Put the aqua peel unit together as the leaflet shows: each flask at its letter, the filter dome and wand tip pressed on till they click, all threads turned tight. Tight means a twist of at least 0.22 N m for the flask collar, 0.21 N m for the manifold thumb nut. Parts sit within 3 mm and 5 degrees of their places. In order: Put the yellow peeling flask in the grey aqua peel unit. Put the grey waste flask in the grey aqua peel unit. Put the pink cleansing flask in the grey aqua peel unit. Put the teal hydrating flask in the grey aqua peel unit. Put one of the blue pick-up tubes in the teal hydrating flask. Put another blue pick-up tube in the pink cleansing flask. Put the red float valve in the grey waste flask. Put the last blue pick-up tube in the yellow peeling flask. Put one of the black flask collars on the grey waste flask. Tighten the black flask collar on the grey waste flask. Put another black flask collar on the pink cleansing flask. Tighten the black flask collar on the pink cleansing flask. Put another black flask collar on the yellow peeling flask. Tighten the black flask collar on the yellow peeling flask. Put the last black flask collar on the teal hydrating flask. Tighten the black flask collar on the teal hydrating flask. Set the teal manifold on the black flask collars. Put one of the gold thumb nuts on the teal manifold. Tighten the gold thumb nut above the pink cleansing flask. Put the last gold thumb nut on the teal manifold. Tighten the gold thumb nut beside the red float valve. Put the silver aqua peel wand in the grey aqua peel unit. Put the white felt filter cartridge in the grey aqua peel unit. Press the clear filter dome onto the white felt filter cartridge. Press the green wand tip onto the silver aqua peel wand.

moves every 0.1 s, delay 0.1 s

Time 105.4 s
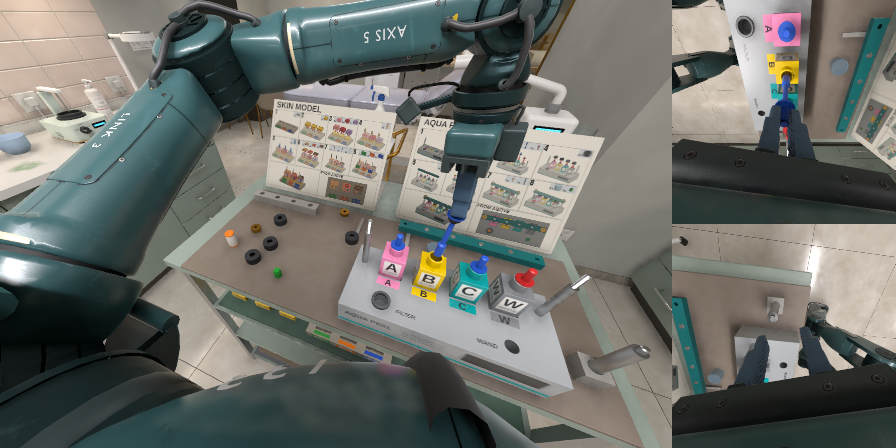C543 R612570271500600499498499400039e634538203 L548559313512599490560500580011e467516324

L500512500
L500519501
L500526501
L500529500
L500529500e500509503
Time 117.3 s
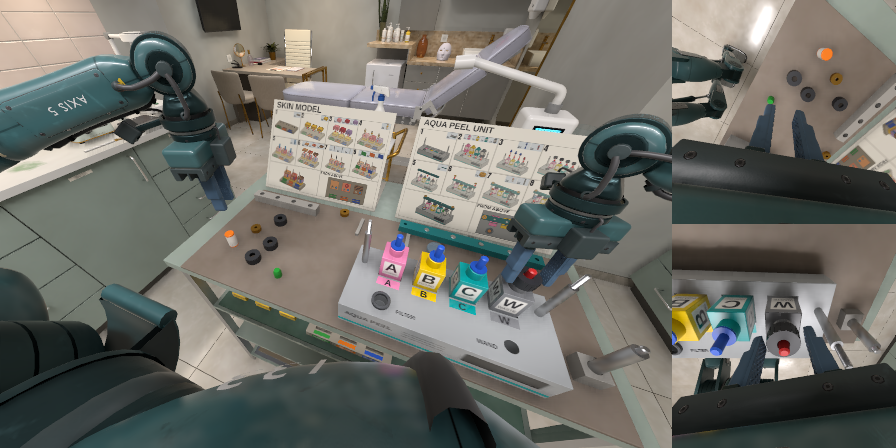C543 R580585300498599486599500489047e626532247 L449570334498600500503500600023e386535297

R500500500507500499482
hold
hold
hold
hold
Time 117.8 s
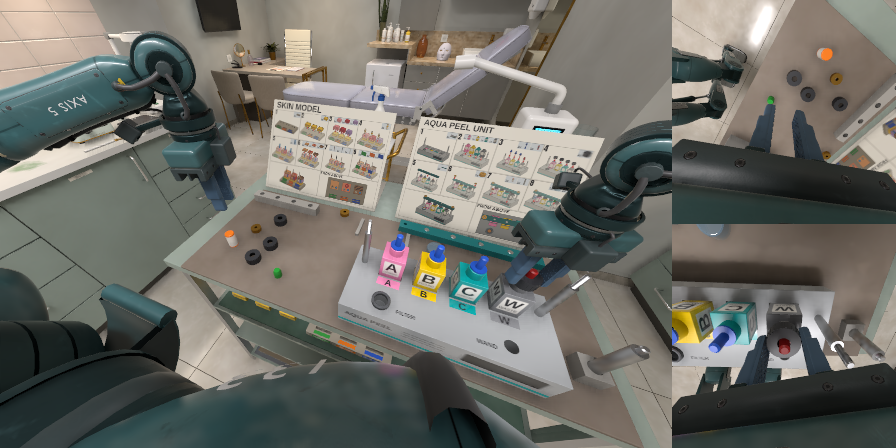C543 R580585301500600499599500489037e628532242 L449570334498600500503500600023e386535297

hold
L502509504500492500535
L504520510500483500500
L507534517500471500500
L509545521500461500500
L511552524500457500500
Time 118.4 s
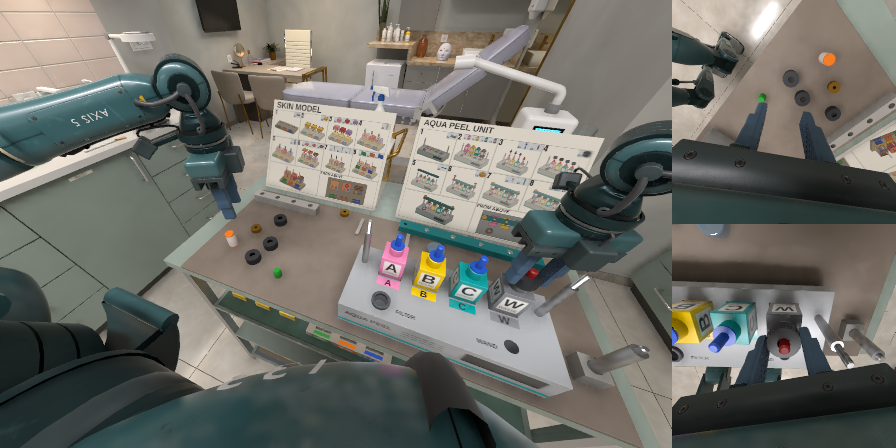C543 R580585301500600499599500489037e628532243 L450579338498600499479500598046e388536299

L511553524501456500500
L510553523501455500500e513506516
L509550521501458499500e516505517
L506540515501469499500e511508512
L503528507501482500500e507507507
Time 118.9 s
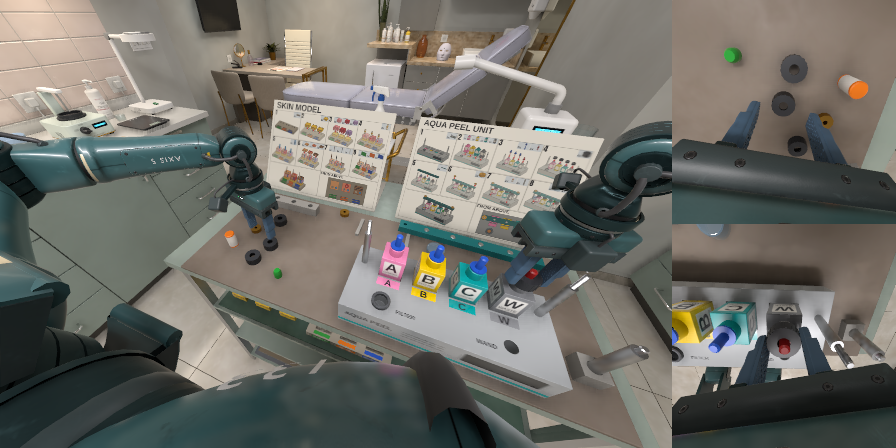C543 R580585301500600499599500489037e628532242 L455604349498600499419499559058e395540308

L501514503501492500500
R500500500
L500501500
hold
hold
L501504500
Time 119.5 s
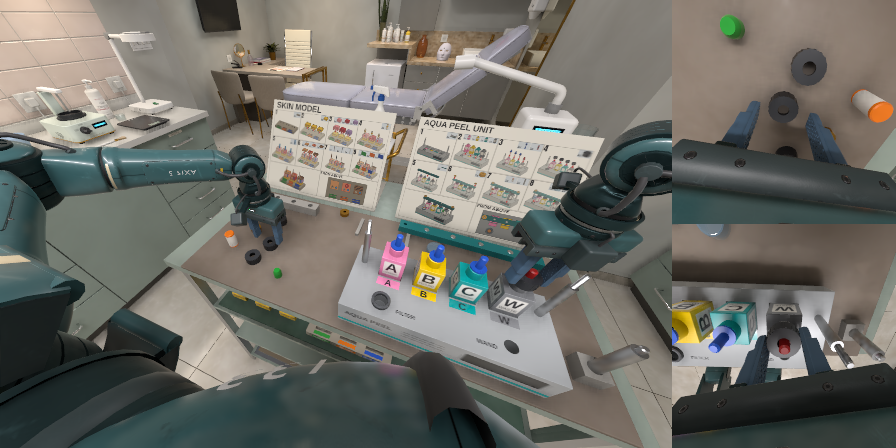C543 R580585301500600499599500489037e628532243 L457614352499600500407499538058e397541310

L501509500
L501513500
L500513501
L500510500
L500506500
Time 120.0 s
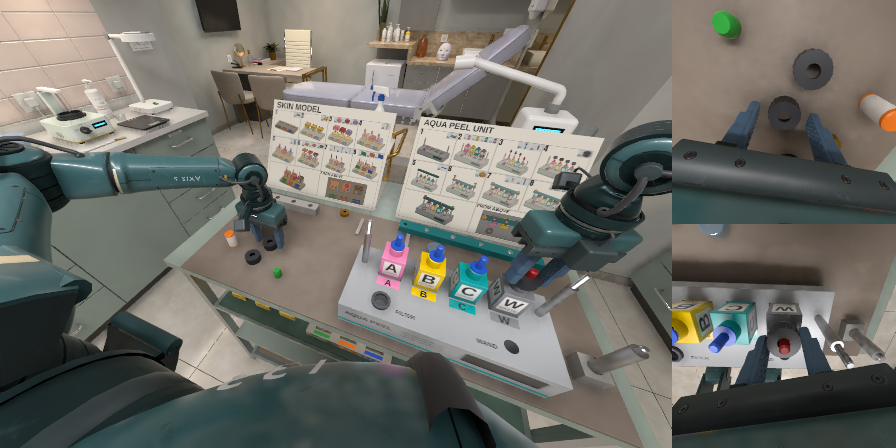C543 R580585301500600499599500489037e628532243 L457618352499600500407499538058e398543311

hold
L500501500
L500500500500500500471
hold
hold
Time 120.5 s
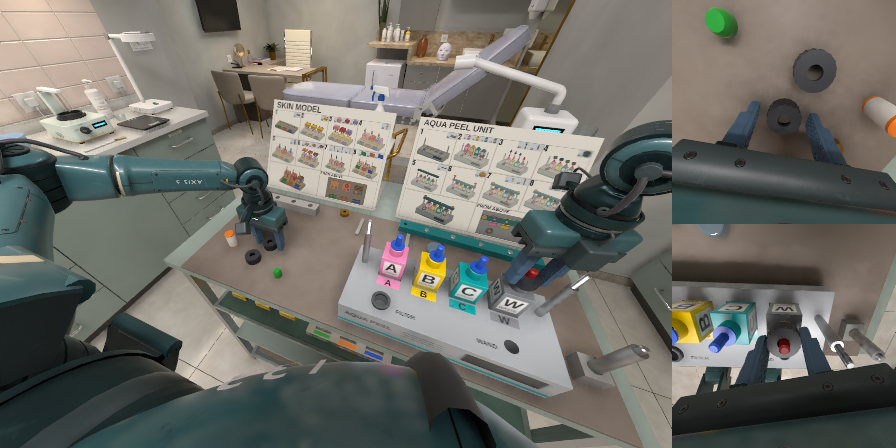C543 R580585301500600499599500489037e628532243 L457621352499600500407499538053e398543311

hold
hold
hold
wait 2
L501489500500498500500
L503476499500495500500
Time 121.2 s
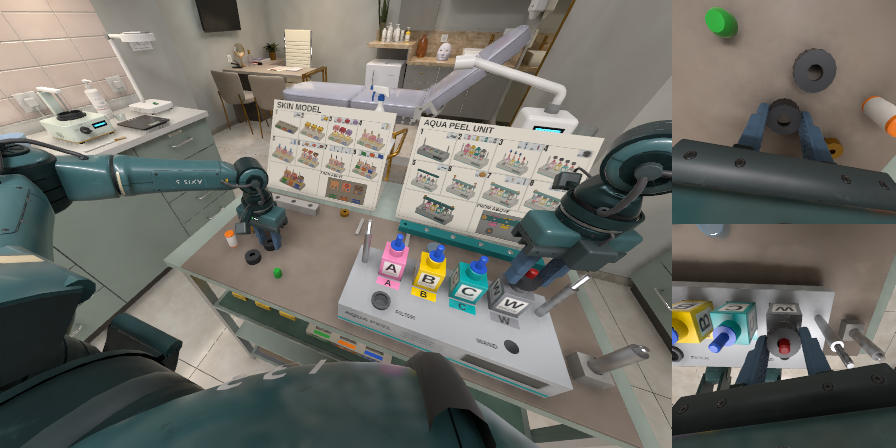C543 R580585301500600499599500489037e628532243 L457621352499600500407499538037e398543311

L512462495500490500500
L521454491500486500500
L530453487499484500500
L536457484499484500500e519482514
L541461483500484500500e523481516
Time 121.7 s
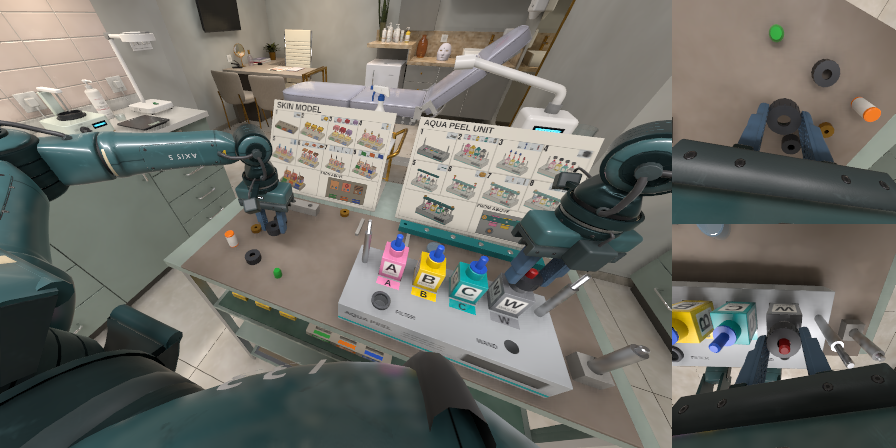C543 R580585301500600499599500489037e628532243 L465601348499600500402499518037e400538313

L544465481500484500500e527482517
L546468480499483500500e533481518
L547469480499483500500e537479517
L548470480500483499500e539478514
L548473480500483499500
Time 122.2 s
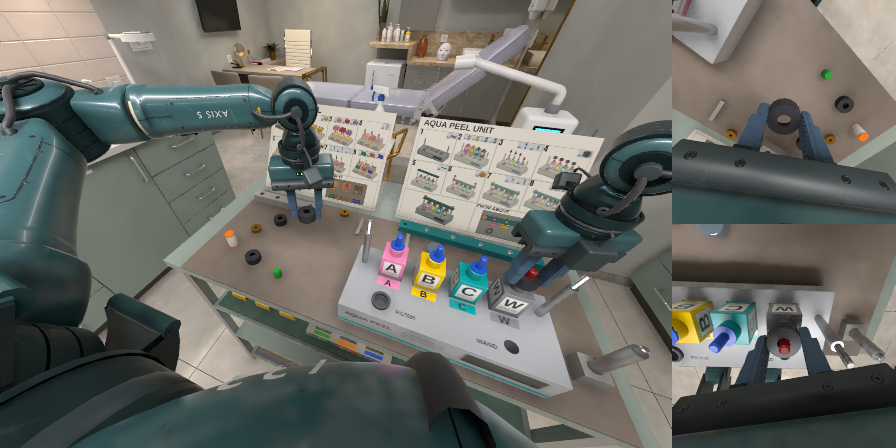C543 R580585301500600499599500489037e628532243 L489582338498600500401498488037e416528322

L549475479500483500500
L550477479500484500500
L552481478500484500500
L552489478500483499500
L546507481500483499500
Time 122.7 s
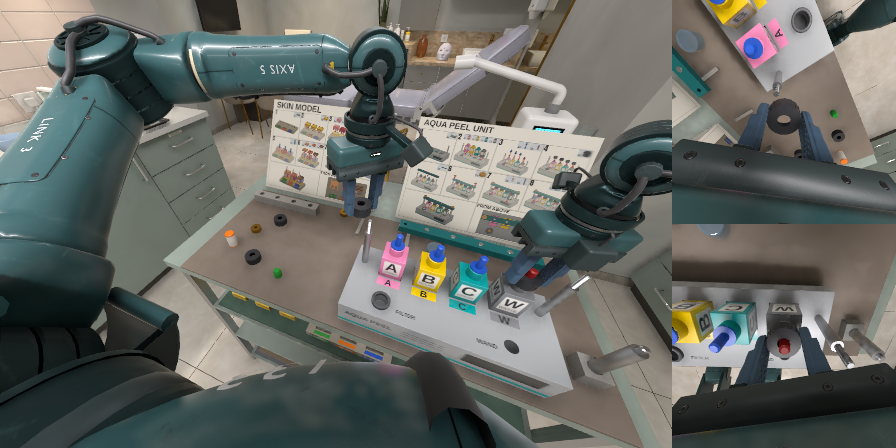C543 R580585301500600499599500489037e628532243 L516569327498600501409498458037e441517326

L536524485500485499500
L521531492500490500500
L507528497500495500500
L500516500
L499506500500500499500
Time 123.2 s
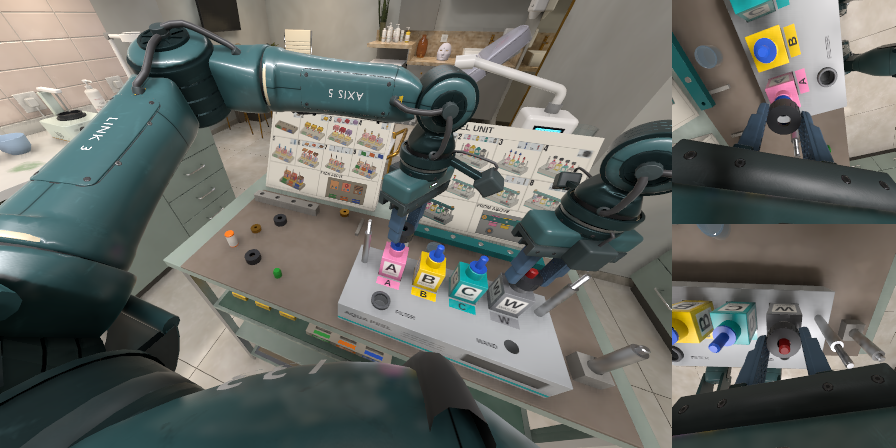C543 R580585301500600499599500489037e628532243 L531579320498600501421499438037e458519327

hold
hold
hold
L500501502
L500503502
L500505502
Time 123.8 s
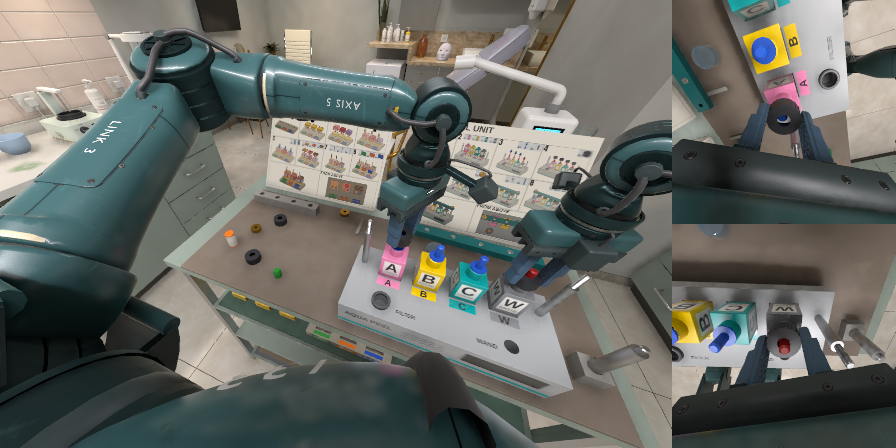C543 R580585301500600499599500489037e628532243 L531580320499600501421499438037e457519327

L500506501
L500506500
L500506499
L500506500
L500506500
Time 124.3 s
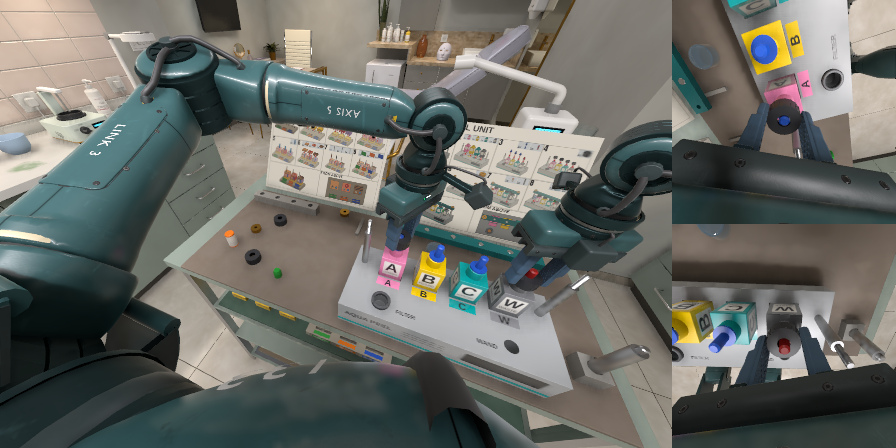C543 R580585301500600499599500489037e628532243 L531583321498600501421499438037e457521328

L500505500
L500505500
L500505500
hold
L500500500
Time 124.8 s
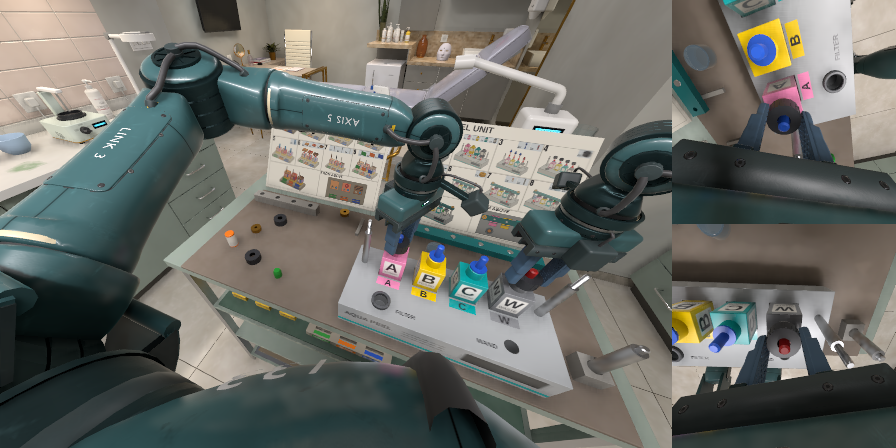C543 R580585301500600499599500489037e628532243 L531586321498600501421499439037e458522328

hold
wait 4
R500501500500524500500 L500500501500525500500
R500501500500549500500 L500501501500550500500
R500501500500558500500 L500501501500559500500
R500501500500558500500e499495500 L500501501500559500500
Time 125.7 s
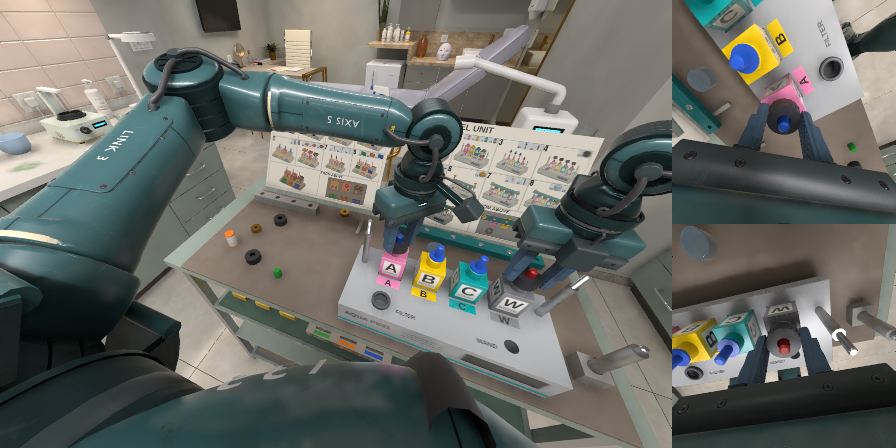C543 R580585301500600499594500465037e628532243 L531586321498600501408499460037e457524329

R500501500500558500500 L500501501500560500500
R501501500500559500500 L500501501500560500500
R501501500500559500500e500496499 L500501501501560500500
R501501500500559500500 L500501501501560500500
R500501500500559500500 L499501501501560501500
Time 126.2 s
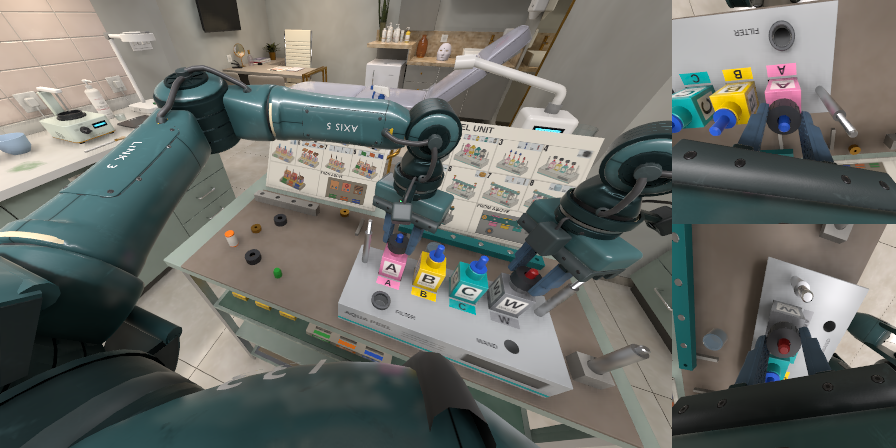C543 R580585301500600500513500401037e628530242 L531586321499600500424499565037e457528330

R500501500500559500500e498495501 L499501501501560501500
R500501500500558500500 L500501501500560501500
R500501500500558500500 L500501501500560501500e501502500
R500501500500559500500 L500501501501560500500
R500501500500559500500e499495500 L500501500501560500500
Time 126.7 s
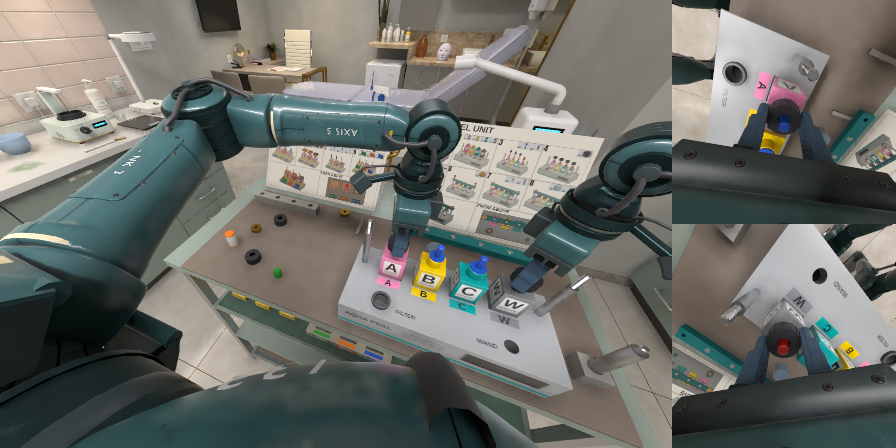C543 R580585301500600500412500452037e627528242 L531586321499600500535500593037e457531330

R500501500500559500500 L500501501500560500500
R500501500500558500500e499493499 L500501501500560501500
R501501500500558500500 L500501501501560501500
R500501500500559500500 L500501500501560500500
R500501500500559500500 L499501500500560500500
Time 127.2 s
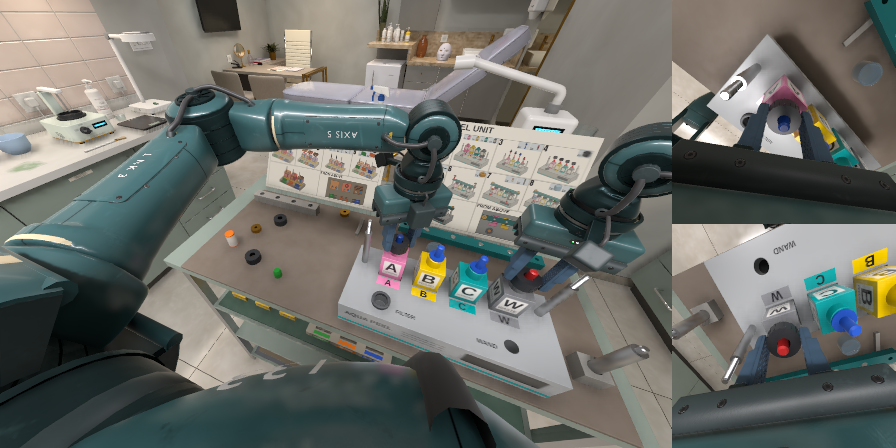C543 R580586301500600500417500556037e627525242 L531586321499600501600501509037e457534331

R500501500500559500500e498493500 L499501501500560501500
R500501500500559500500 L500501501500560501500
R500501501499558500500 L500501501500560501500
R500501501499558500500 L499501500501560501500e501500500
R501501500500555500500 L499501501501556501500
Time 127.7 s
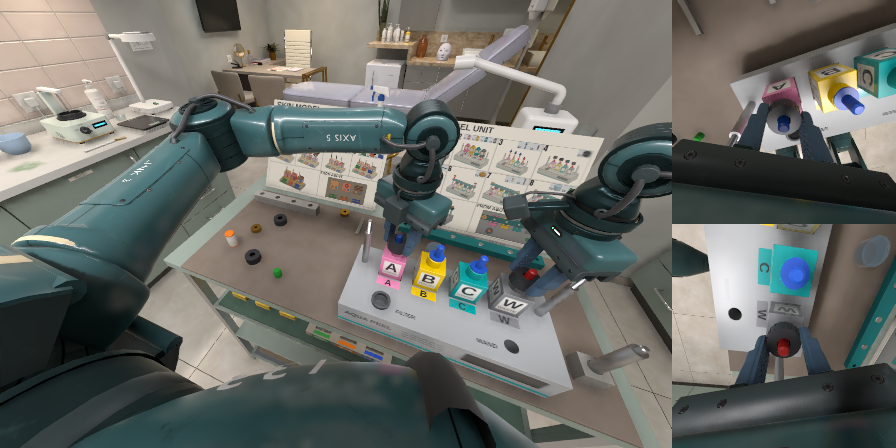C543 R580586301500600499512501599037e626523242 L531586321499600500552501414037e457537331

R500501500500535500500 L499501501501535501500
R500501500500513500500 L500501501501513501500
hold
hold
R500501501500499500510 L499501501500500500510
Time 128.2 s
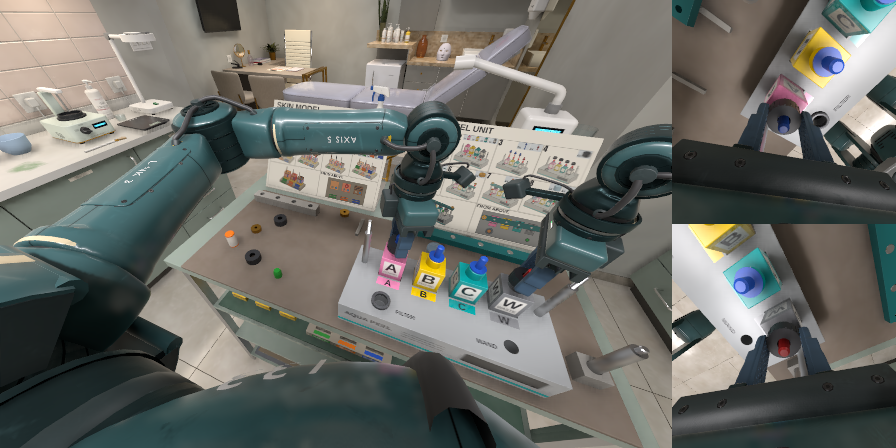C543 R580586301500600499561501579037e626522242 L531587321499600501500501400037e458537331

hold
R500501501500500500500
hold
R500499500500496500500 L501499499501495500500
R500500500500475500500e500499499 L501500500501475500500
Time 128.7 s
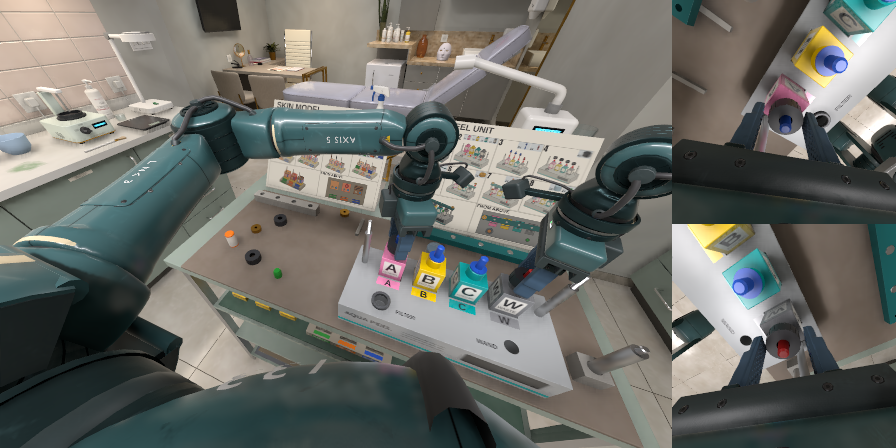C543 R580586301500600499561501580047e626522242 L531587321499600500500500400047e457537331

R500500500500453500500 L500500500500453500500
R500500500500442500500 L500500500500442500500
R500500500500440500500 L500499500500440500500
R500500500500440500500 L500500500500440500500e500493499
R500500500500440500500e501503500 L500500500500440500500
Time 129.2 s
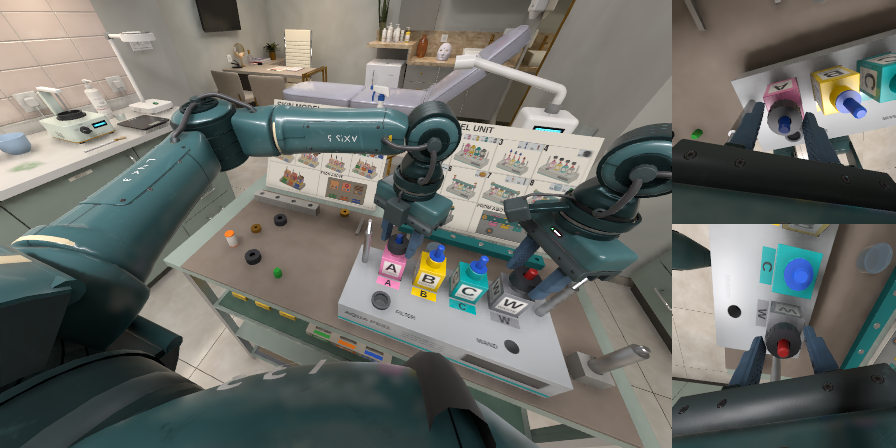C543 R580586301500600499484501599047e626524242 L531587321498600501572502431047e458536331

R500500500500440500500 L500500500500440499500
R500500500501440500500 L500500500500440499500
R500500500501440500500 L499501500500439500500
R500500500500440500500e501503500 L500500500500439500500
R500500500500440500500 L501499499500440500500
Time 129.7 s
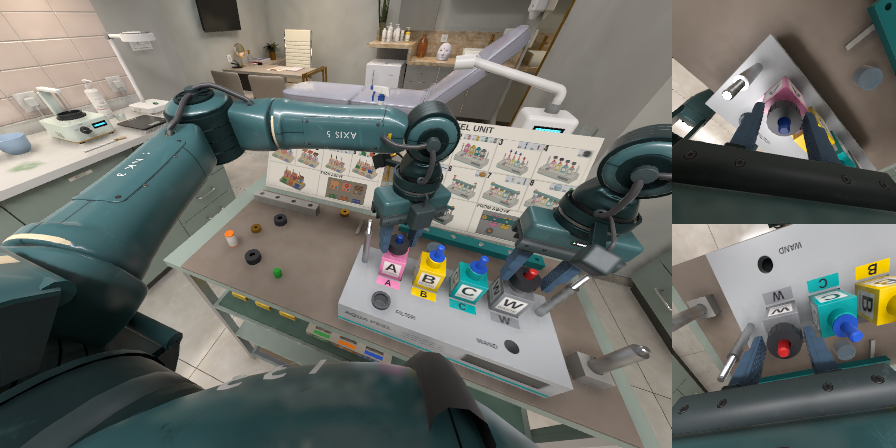C543 R580586301500600500404500529047e627527242 L531587321498600501593501535047e457533330

R500500500500440500500 L500499500500440500500
R500500500500440500500 L500500500501440500500
R500500500500439500500e500503501 L500500500501440500500
R500500500500440500500 L500500500500440500500
R500500500500440500500 L500500500500440499500
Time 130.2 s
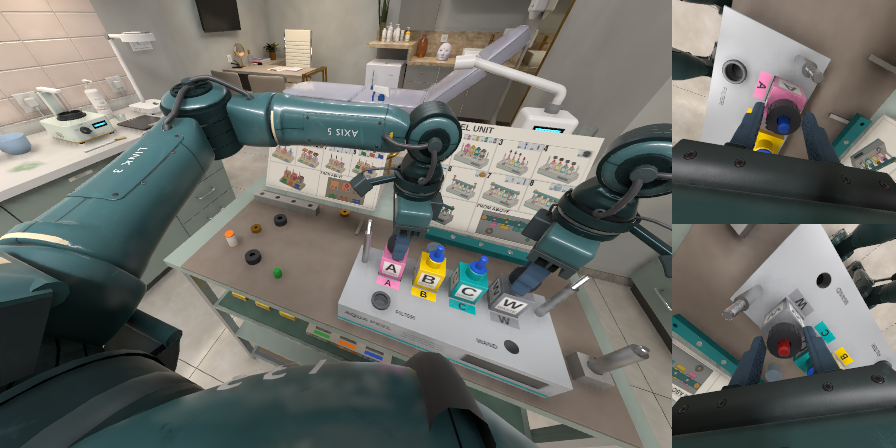C543 R580586301500600499433499426047e627529242 L531587321498600501509499600047e457531330

R500500500500440500500e501501499 L500500500500440499500
R500500500500440500500 L500500500500440500500
R500500500500440500500 L500500500500440500500
R500500500500440500500 L501500500500440500500
R500500500500440500500 L500500500500440500500e500491498
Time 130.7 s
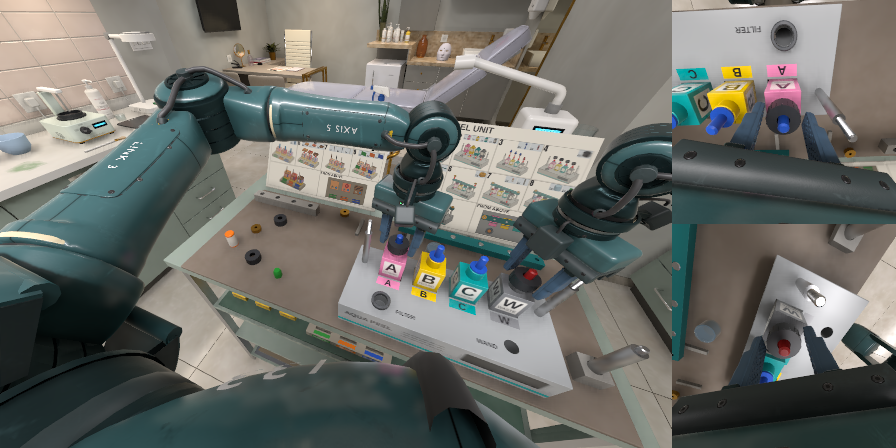C543 R580586301500600499537499407047e628531243 L531587321499600501414498551047e457528330

R500500500500444500482 L500500500500444500482
R500500500500465500500 L500500500500465500500
R500500500500487500500 L500500500500487500500
hold
R500500500500504500500e500496499 L500500500500504500500
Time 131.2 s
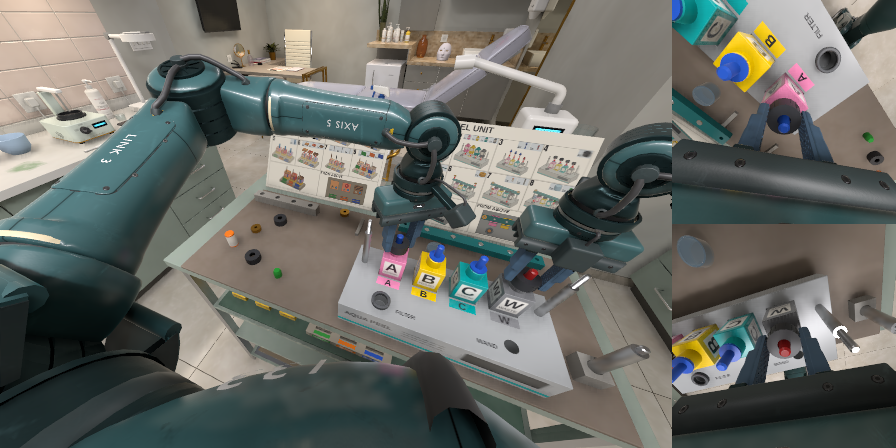C543 R580586301500600499591500459037e628533243 L531587321499600500403499477037e457525329

R500500500500525500500e500496499 L500500500500525500500
R500501500500548500490 L500500500500548500490
R500501500500558500500e500496499 L500500501501558501500
R500501500500560500500 L499500501501560501500
R500501500500560500500 L499500500500560500500
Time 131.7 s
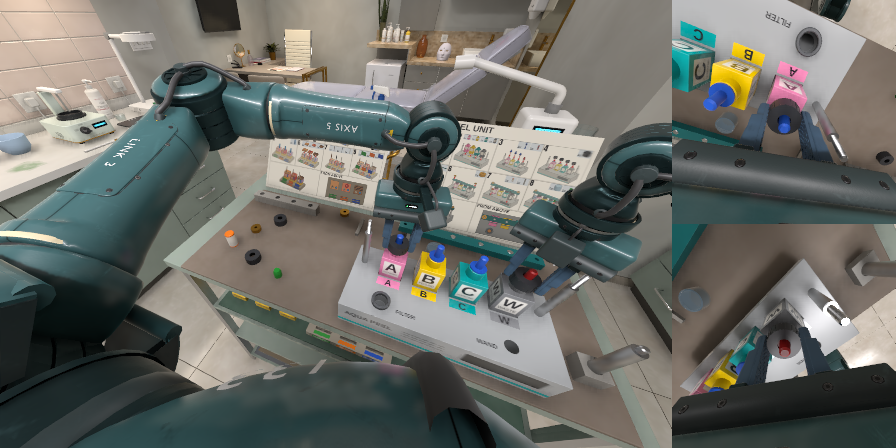C543 R580586301500600499553499415037e628531243 L531587321499600501406498535036e457527329

R500501500500560500500e500496499 L499501500500560500500
R500501500500560500500 L500501500500560501500
R500501500500560500500 L500500500500560501500
R500500500500560500500e499495499 L500500501500560501500
R500500500500560500500 L499500501500560500500e500502500
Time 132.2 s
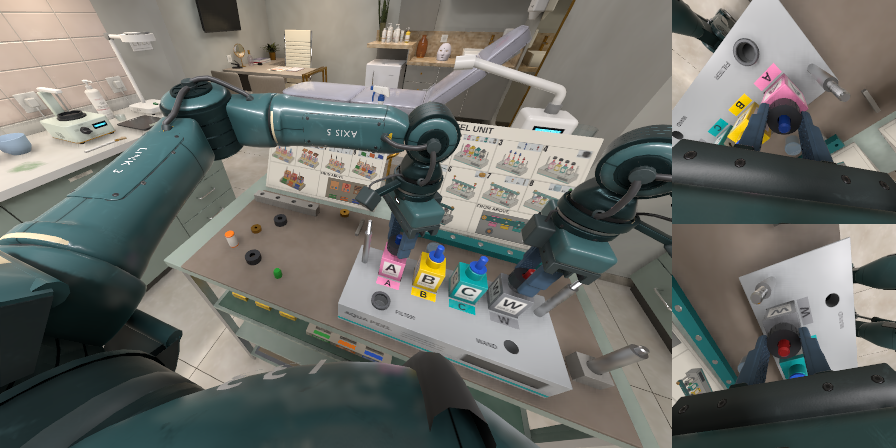C543 R580586301500600499447499415037e627530243 L531587321499600500491499600036e457531330

R500500501500560500500 L499500501501560500500
R500500501500560500500 L500500500501560500500
R500500501500560500500e499495500 L500501500500560501500
R500501500501561499500 L500501500500561501500
R500501500501560499500 L500501500500560500500
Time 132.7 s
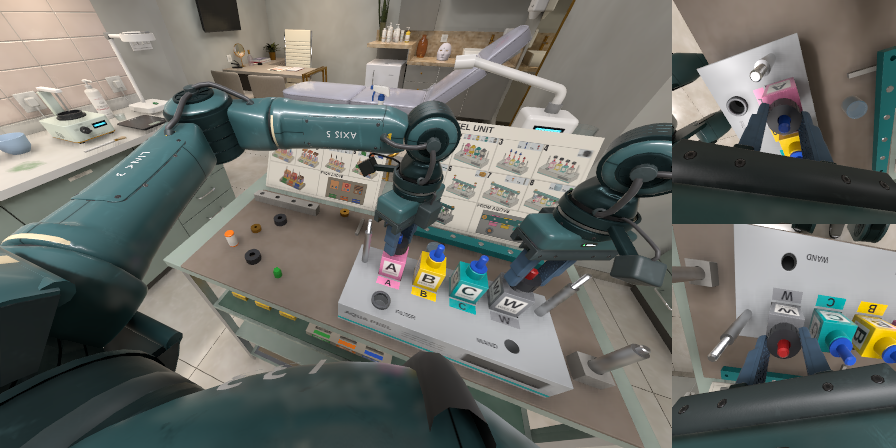C543 R580586301499600499401500511037e627527242 L531587321499600501586501552036e457533330

R501501500500560500500e499494499 L499501501500560500500
R501500501500560500500 L499500501500560501500
R500501501500560500500 L500501501500560501500
R500501500500560500500 L500501500500560501500
R500501500500561500500e498492499 L499500500500561501500
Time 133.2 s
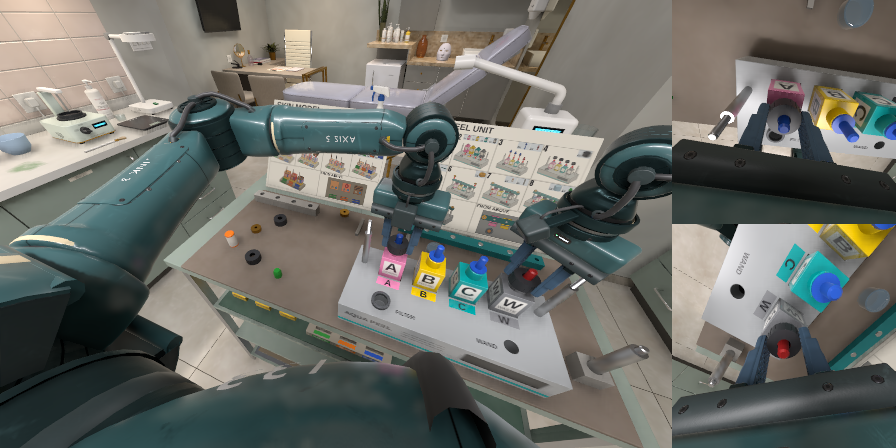C543 R580586301500600499466501594037e626525242 L531587321499600500584501446036e457536331

R500501500500560500500 L499501500501561501500e500500500
R500500500500556500500 L500501501501556501500
R500500500500536500500 L500500501500535501500
L500500501500513500500
R500500501500502500500
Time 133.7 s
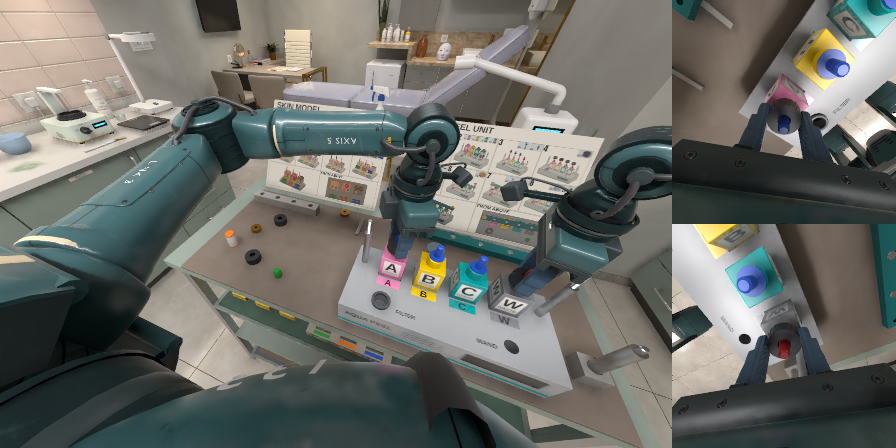C543 R580587301500600499559500581037e626521242 L531587321498600500502500400036e457537331

hold
R500500500500500500510 L500500500501500500511
hold
hold
hold
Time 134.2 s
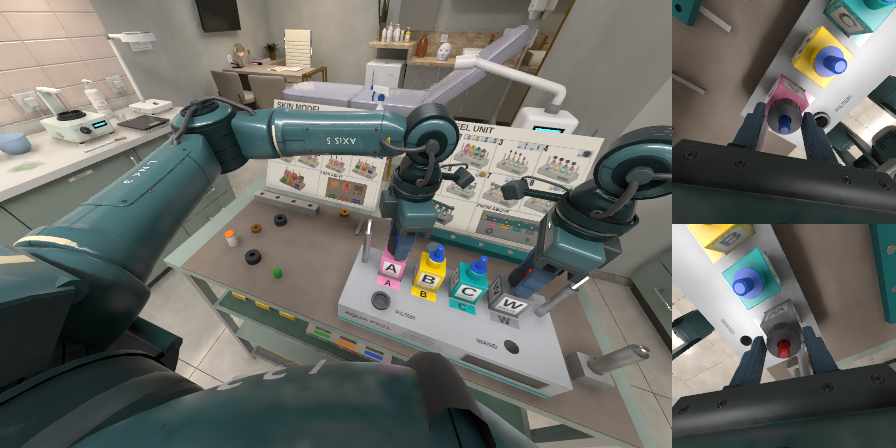C543 R580587301500600499561501580047e625521242 L531587321499600501500501400047e457537331

R500500500500496500500 L500500500500496500500
R500500500500475500500 L500500500500475500500
R501500500500453500500 L500500500500452500500
R501501500500442500500 L500500500500442500500
R500501500500440500500 L500500500500440500500
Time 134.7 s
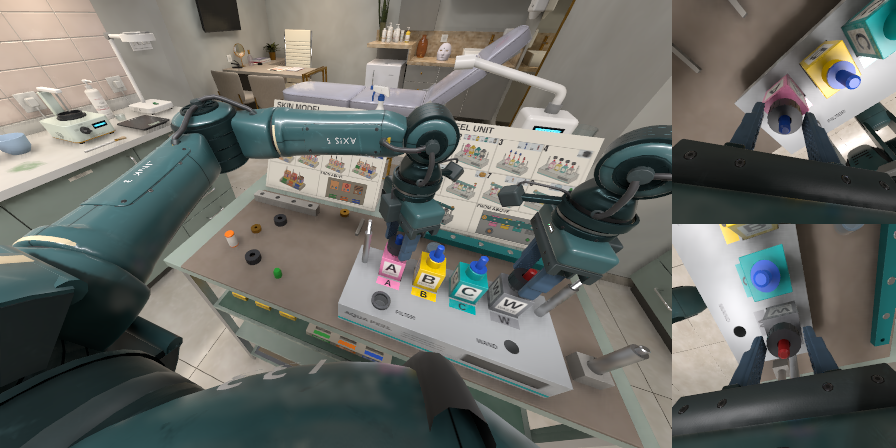C543 R580586301500600499529501596047e626523242 L531587321498600501536502407047e457537331

R500500500500440500500e501503500 L500500500500440500500e500494499
R500500500500440500500 L500500500500440500500
R500500500500440500500 L500500500500440499500
R500500500500440500500 L501500500500440499500
R500500500500440500500e501504500 L500500500500440500500
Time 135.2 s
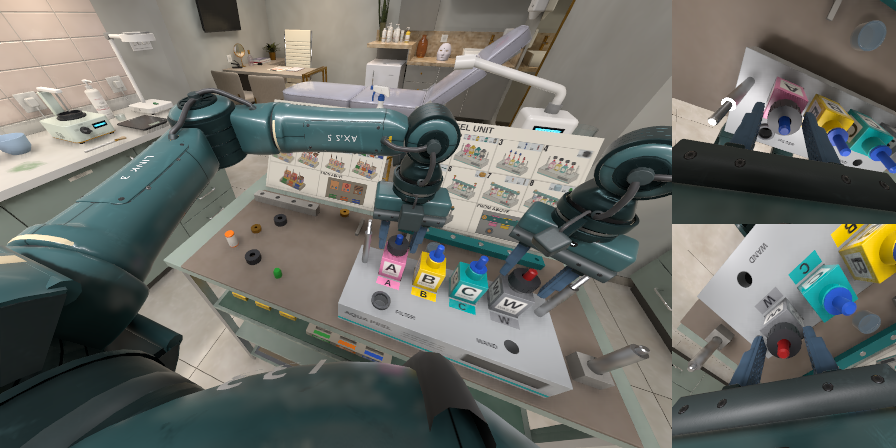C543 R580587301500600499434501575047e627526242 L531587321498600501598502480047e457535331

R500500500500440500500 L500500500500440500500
R500500500500440500500 L500500500501440500500
R500500500500440500500e500503501 L500500500500440500500
R500500500500440500500 L500500500500440499500
R500501500500440500500 L500500500500440499500e499492499
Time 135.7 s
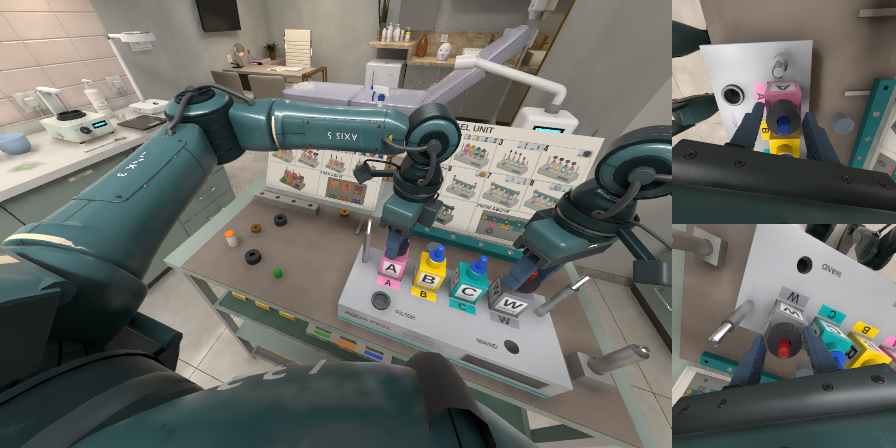C543 R580586301500600499404500474047e627528242 L531587321498600501560500580047e457533330

R500501500500440500500 L500500500500440500500
R500500500500440500500 L500500500500440500500
R500500500500440500500e500502500 L500500500500440500500
R500500500500440500500 L500500500500440500500
R500499500500440500500 L500499500500440500500
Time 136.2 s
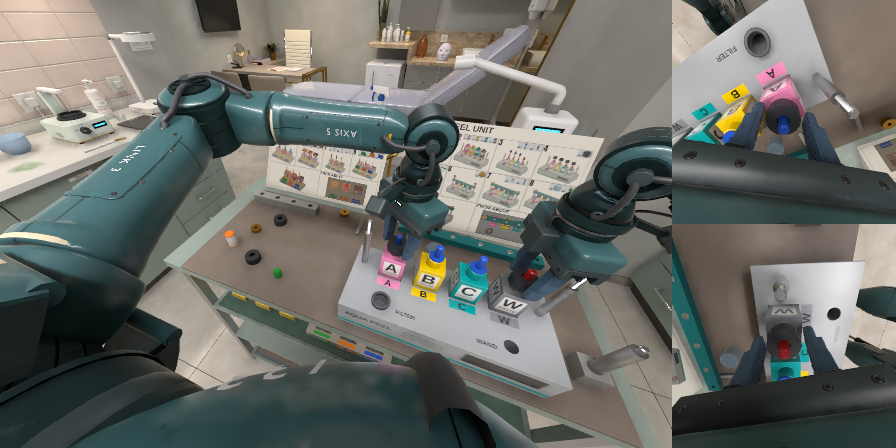C543 R580587301500600499493499400047e627530243 L531587321499600501445499583047e457530330

R500500500500440500500 L500500500500440500500
R500500500500440500500e500503501 L500500500500440500500
R500500500500444500483 L500500500501444500482
R500500500500465500500 L500500500501465500500
R500501500500487500500 L500500499500487500500
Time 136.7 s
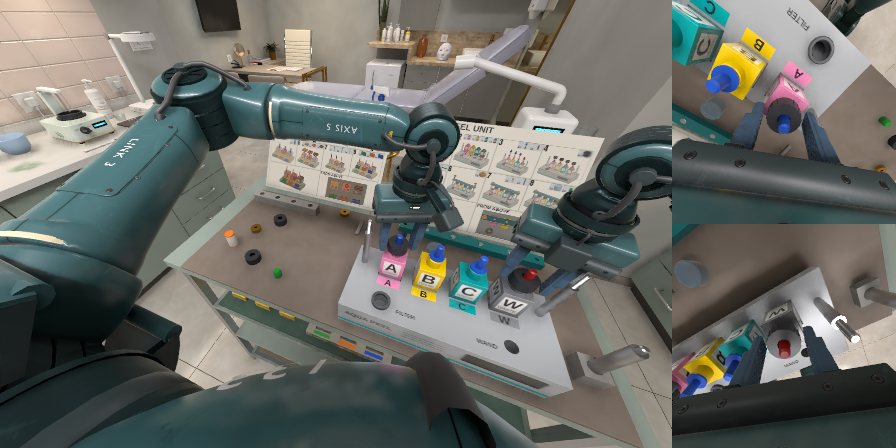C543 R580587301500600500586500448044e628533243 L531587321498600501401499489045e457527329

L500500500
R500500500500504500500 L500500500500504500500
R500500500500525500500e499495500 L500500500500525500500
R500501500500548500490 L500500500500548500490e499504501
R500501500500558500500 L500500500500558501500
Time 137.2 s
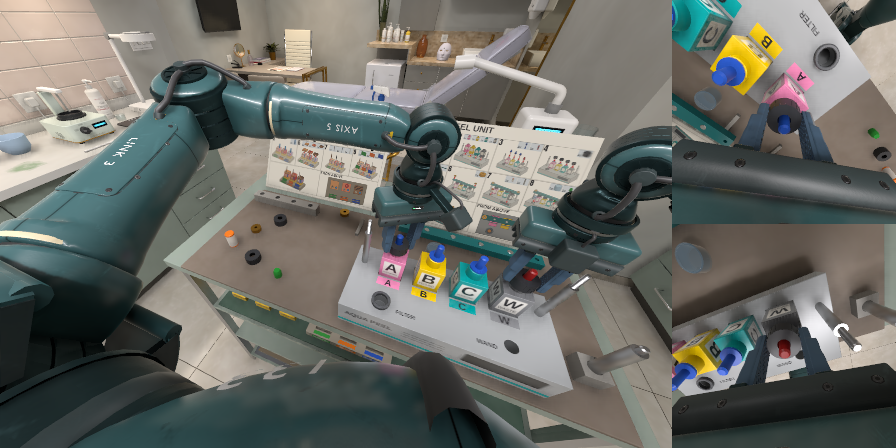C543 R580587301500600500584500445037e628532243 L531587321499600501400499493037e457527329

R500501500500560500500 L500501500500560501500
R500501500500560500500 L499501501500560501500
R500501500500560500500e500496499 L499500501500560501500
R500500500500560500500 L499500500500560501500
R500500500500560500500 L499500500500560501500
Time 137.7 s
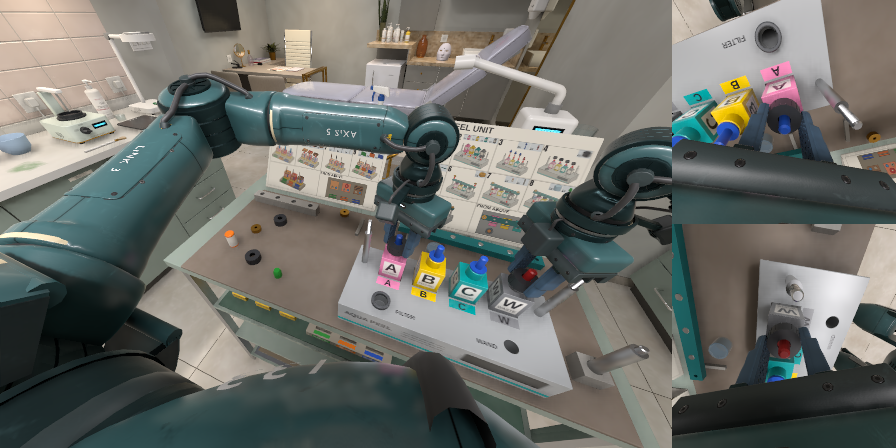C543 R580587301500600499500499400036e627530243 L531587321499600501439499579037e457530330

R500501500500560500500e499495499 L499501501500560501500e500503501
R500501500500560500500 L499501501500560501500
R500500500500560500500 L499501501500560501500
R500501500500560500500 L500501501500560500500
R500501501500561500500e499494499 L500501501500560500500
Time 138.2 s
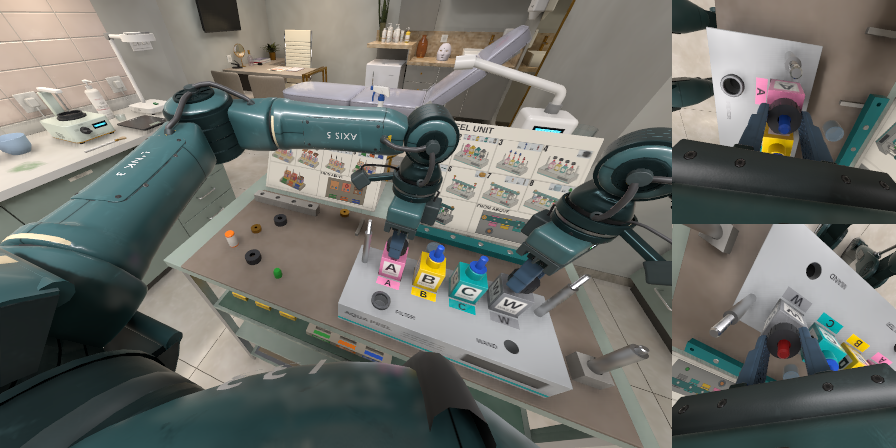C543 R580587301500600499406500466036e627528242 L531587321498600500555500584037e457533330

R500501501500561500500 L500501500500561500500
R501500500500560500500 L500501500500560500500e501501500
R501500500500560500500 L500501500500560501500
R500501500500560500500 L500501501500560501500
R500501501500560499500e498493501 L499501501500560500500
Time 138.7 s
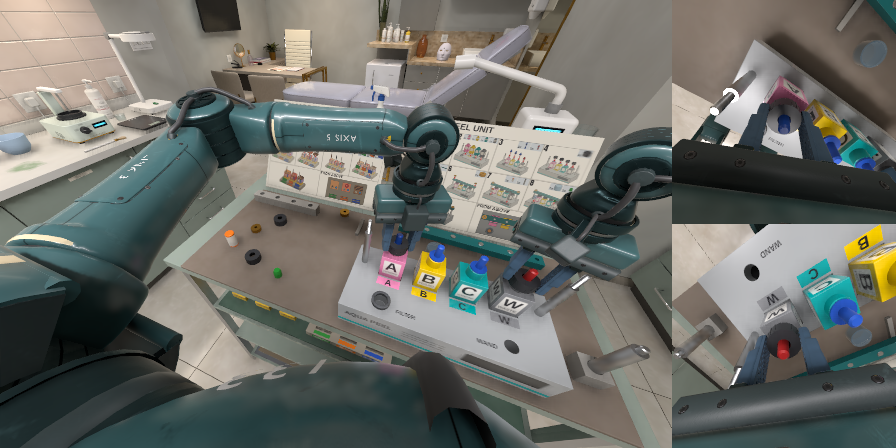C543 R580587301499600499429500571036e627526242 L531587321499600501599501487037e457535331

R500501501500560499500 L499501501500561500500
R500500500500560500500 L499501500500561501500
R501500500500560500500 L500501500501560501500
R501500500500557500500e498493499 L500501501501556501500
R500500500500536500500 L500501501501536501500
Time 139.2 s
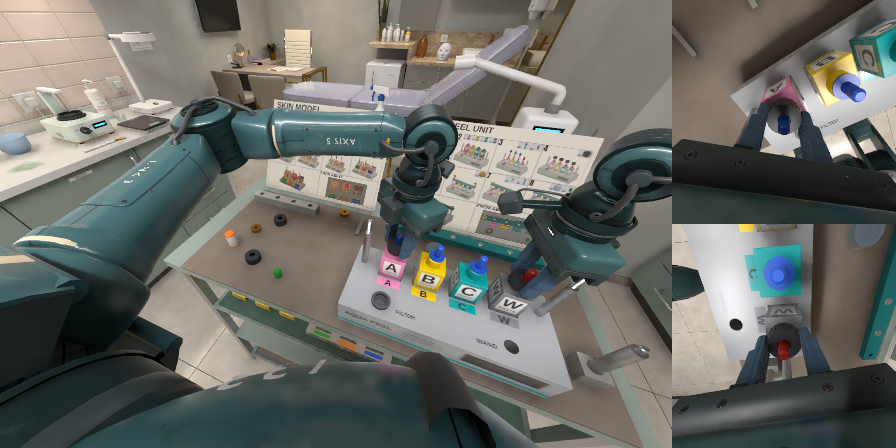C543 R580587301500600499532501595036e626524242 L531588321499600500532501405037e457537331

R500500500500513500500
hold
L500500501500500500500
hold
hold
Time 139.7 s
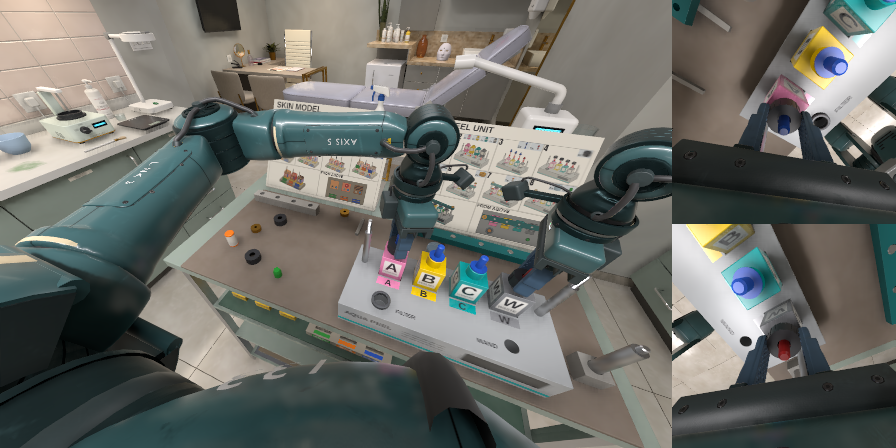C543 R580587301500600499561501580036e626522242 L531587321498600500500500400036e457538331

R500500501500500500510 L500501500501500500510
hold
L500500500
hold
R500500500500496500500 L500500500500496500500
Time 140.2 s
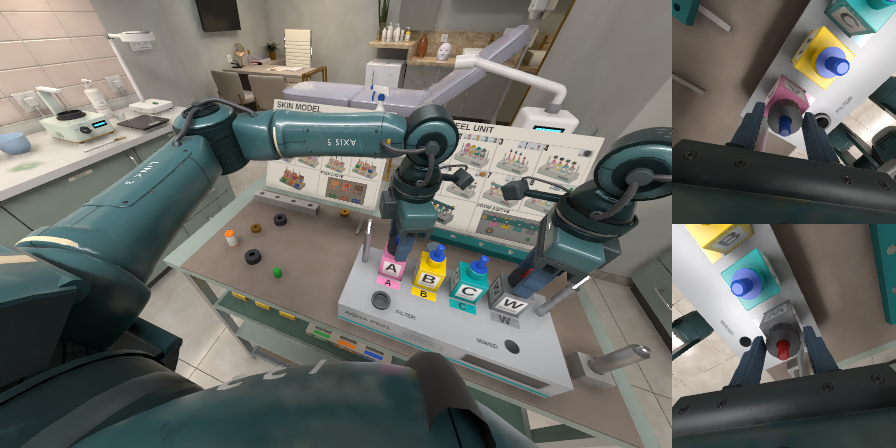C543 R580587301500600499561501580046e626522242 L531588321499600501500501400046e457538331

R500500500500477500500 L500500500500477500500
R500500500500456500500 L500500500500457500500e499496500
R500501499500446500500 L500500500500448500500
R500500500500444500500 L500500500500446500500
R500501500500444500500 L500500500500445500500
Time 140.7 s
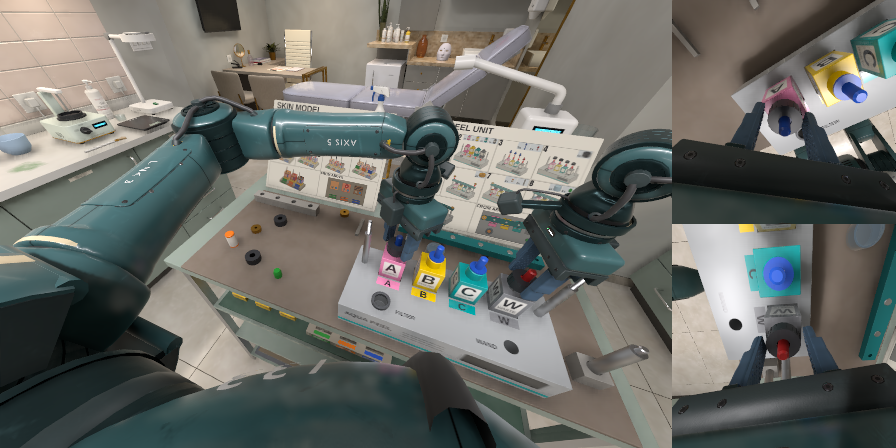C543 R580588301500600499511501599046e626524242 L531588321498600501551502414046e457537331

R500500500500444500500 L500500500500445500500
R501500499500444500500e500502499 L500500500500446500500e500493500
R501499500501444500500 L500500500501446500500
R500500500501444500500 L501499499501445500500
R500500500500444500500 L500500499500445499500
